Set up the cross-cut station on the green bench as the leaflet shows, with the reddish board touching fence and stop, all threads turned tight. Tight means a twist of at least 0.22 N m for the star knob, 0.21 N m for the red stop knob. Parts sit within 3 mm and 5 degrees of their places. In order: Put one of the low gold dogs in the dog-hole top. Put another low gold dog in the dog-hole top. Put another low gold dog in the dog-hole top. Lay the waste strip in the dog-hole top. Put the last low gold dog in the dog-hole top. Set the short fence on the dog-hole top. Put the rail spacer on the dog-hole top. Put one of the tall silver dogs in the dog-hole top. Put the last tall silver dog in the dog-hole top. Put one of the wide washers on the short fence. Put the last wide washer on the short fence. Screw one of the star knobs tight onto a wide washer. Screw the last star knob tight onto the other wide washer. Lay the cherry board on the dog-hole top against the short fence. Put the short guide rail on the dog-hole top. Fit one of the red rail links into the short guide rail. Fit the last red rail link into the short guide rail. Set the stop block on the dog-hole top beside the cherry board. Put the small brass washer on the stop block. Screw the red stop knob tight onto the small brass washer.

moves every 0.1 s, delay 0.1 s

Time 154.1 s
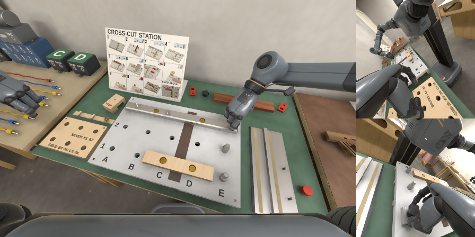C553 R552610326500600500425500434017t518523623i525566624m506545564r486543556e613530279 L381586317500600498403501526018t517478608i526430609m506456575r487460567e375528243 E500553

R498499502500514501500
R498499502500514500500
R499500501500500500500
hold
hold
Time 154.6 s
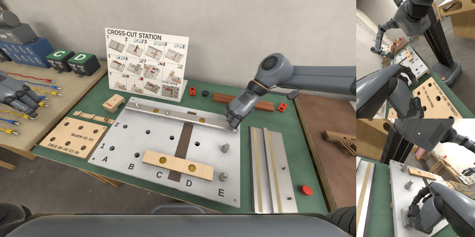C553 R552610326499600499418499442016t516523623i525566624m506545564r486543556e614530276 L381586317500600499403501526018t517478608i526430609m506456575r487460567e375528243 E500553

hold
hold
R498500501500502500500
R498500501500505500500t508534487i498470486
R499500501500509500500t508535487i498469486
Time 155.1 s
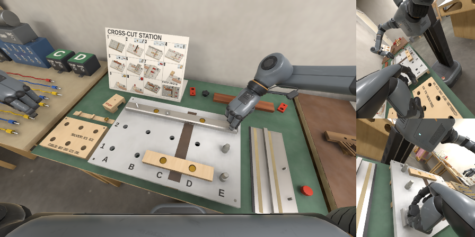C553 R552610325500600499418499443016t517523623i525566624m506545564r486543556e614530276 L381586317500600498403501526018t517478608i526430609m506456575r487460567e375528243 E500553

R499500502500511500500
R498500502501512500500t510535487
R498500503501512500500
R499500503500511500500
Rt514536487
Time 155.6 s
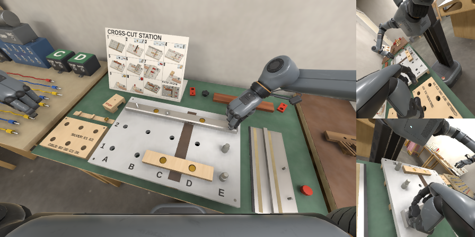C553 R552610325500600499409499459015t512524623i525565624m506545564r486543556e616530273 L381586317500600499403501526018t517478608i526430609m506456575r487460567e375528243 E500553

R498500504501504500500
hold
hold
Rt516536487
hold
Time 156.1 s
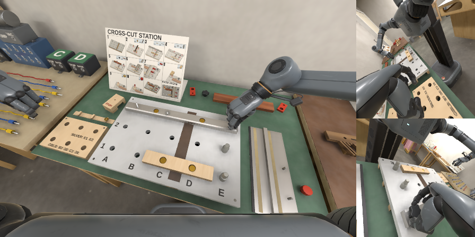C553 R552610325500600499407499462014t511524623i525565624m506545564r486543556e617530271 L381586317500600499403501526018t517478608i526430609m506456575r487460567e375528243 E500553

hold
hold
R499500501500500500500
Rt517536486i498470485
hold
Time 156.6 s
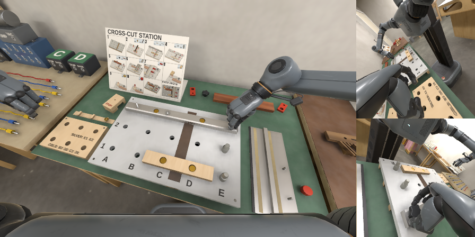C553 R552610325500600499408499461015t512524623i525565624m506545564r486543556e617530271 L381586317500600499403501526018t517478608i526430609m506456575r487460567e375528243 E500553

hold
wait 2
Lt500502503i500496505
Lt499511511i501485513
Lt499524515i502473515
Lt500530511i503470508
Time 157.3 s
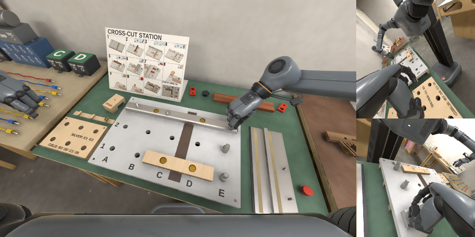C553 R552610325500600499408499461015t515523623i525565624m506545564r486543556e617530271 L381586317500600499403501526024t517481612i526425616m506456575r487460567e375528243 E500553

Lt501525504i502481502
Lt501514499i501491499
hold
hold
R499501501t511528491i498477490 L513503507500498500500t500497501i499506501
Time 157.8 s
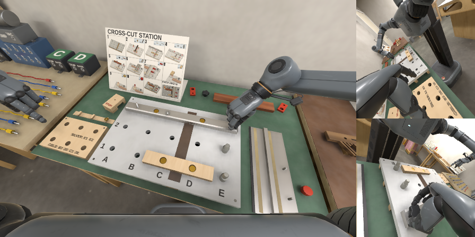C553 R552610325500600499408499461015t515523623i525565624m506545564r486543556e617530271 L382586317500600498403501526070t517512622i529395624m506456575r487460567e375528243 E500553

Rt504510499i499492498 L528506514500495500500t500492502i499512502
Rt500499500i500501500 L541508520500492500500t500489502i499515501
R499500501i500501500 L549509524500491500500t500490501i499512500
Rt501499500i500502500 L553509525500490500500t500488500i499510500
R500500502t501499500i500502500 L555510526501490500500t500490500i499510500
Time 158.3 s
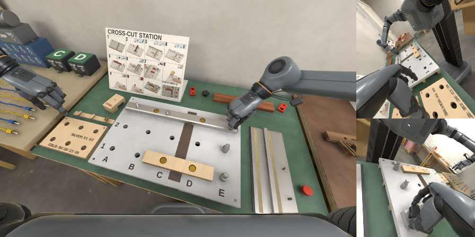C553 R552610325500600499408499461018t514520623i525566624m506545564r486543556e617530271 L398589325500600498401500516053t517502624i527410625m506456575r487460567e374532247 E500553

Rt501495499i500506500m500500502r500499502 L556510526501490499500t500490500i500505500
Rt502493500i501510501m500499506r500499505 L556510526501490499500t500496500i500504500
Rt502495500i501512501m500500506r500497507 L555510526501489500500t500498500i500502500e505519528
Rt501499501i500505501m500500506r500498507 L555510526501489500500t500498500e508517530
Rm500500506r500499505 L556510525501490499500
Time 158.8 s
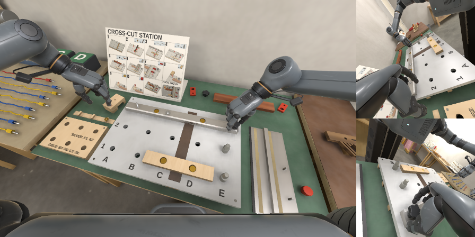C553 R552610325500600499407500462029t516514623i526576625m506544568r487541561e617530271 L429595339500600498400500497037t517491624i527419625m506456575r487460567e375543260 E500553

Ri500498500r500500503 L556510525502490499500
Rt500501500 L555511526502490500500t499498500
Rr500500501 L555511526501490500500t499500500i500503500
Rm500500501 L556511526501489500500t500495499i500507499m500500498r500500498
L555510526501489500500t500498500i500499500m500500501r500501500e528510534
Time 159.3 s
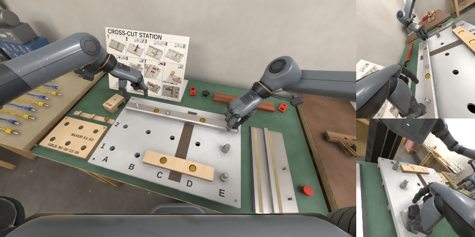C553 R552610325500600499407500462028t517516624i526577625m506544574r487540566e618530271 L459600354500600498402500478034t517489624i527420625m506456575r487460567e384554279 E500553

L555511526502490499500i500497500m500500501r500500501
L555511526502490500500t500501500m500500501r500500501
L555512526501490500500
L555512526501489500500
L555512525501489500500
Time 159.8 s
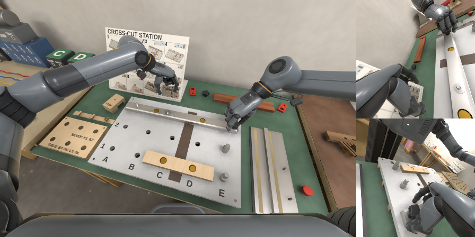C553 R552610325500600499407500462028t517516624i526577625m506544575r487540566e617530271 L489606368501600499408500460033t517487624i527420625m506456575r487460567e403560298 E500553

L555512525502490500500
L555512526502490500500e555504519
L554513526502490500500e557501514
L552514525502490499500e560500510
L547516522501491499500e561501504
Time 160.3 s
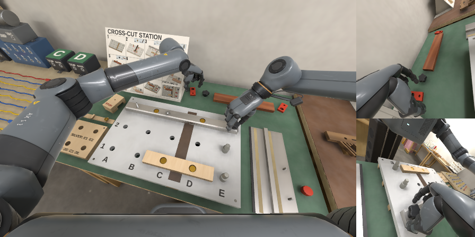C553 R552610325500600499407500462028t517516624i526577625m506544575r487540566e617530271 L519613382501600499418500443033t517488624i527420625m506456575r487460567e432562310 E500553

L533517515501493500500e548505498
L518517509e530508495
L506512505502498500500e513505498
L500505502
hold
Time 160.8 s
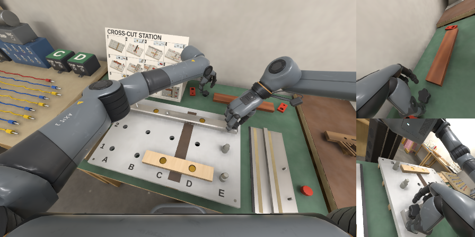C553 R552610325500600499407499462028t517516624i526577625m506544575r487540566e617530271 L535621390501600500424501435033t517488624i527420625m506456575r487460567e454564310 E500553

hold
hold
hold
Rt500497500i500504501m500500504r500500501
Rt500488501i501514501m500502520r500499513
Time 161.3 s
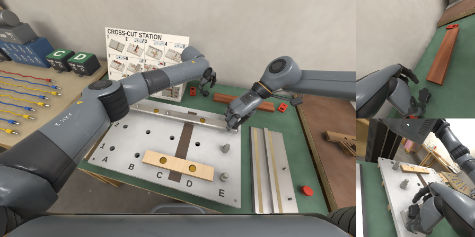C553 R552610325500600499407499462028t517516624i526577625m506544575r487540566e617530271 L535621390501600501424501435033t517488624i527420625m506456575r487460567e453564310 E500553

Rt500478500i502522500m500529543r500511539
Rt500475498i502521498m500555544r497547553
Rt500482497i501514498m500554529r495564541
Ri501509498m500544515r496550518
Rm500546508r497529500
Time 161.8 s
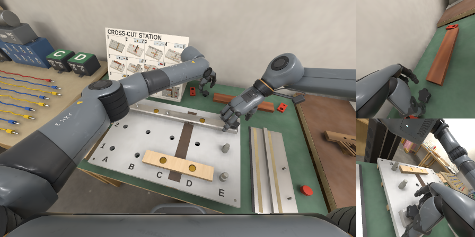C553 R553608326499600501407499463081t516489623i529603624m506571619r484588623e617530271 L535621390501600501424501435033t517488624i527420625m506456575r487460567e453564310 E500553

Rm500525499r499512498
Rm500508499
Rm500499500
hold
R500498500t500509502i500497501m500495500r500497500
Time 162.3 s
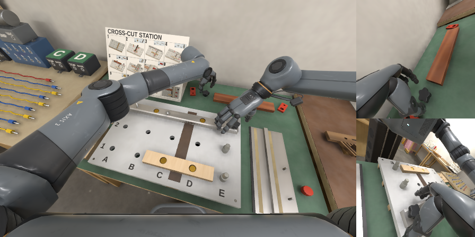C553 R552610325500600499407499462096t516487622i529605624m506608625r482607621e617530271 L535621390501600501424501435033t517488624i527420625m506456575r487460567e453564310 E500553

R501487502500496500500t500514502i499492501m500491500r501492500
R502475504500491500500t500515502i499489501m500488500r501488500
R505477508500480500500t500505500i499490499m500488500r501489500
R507487512500469500500t500503500m500490500r501490500 L500501499
R509495516499465499500t500502500i500501499m500495500r500495500 L500509501499499500500
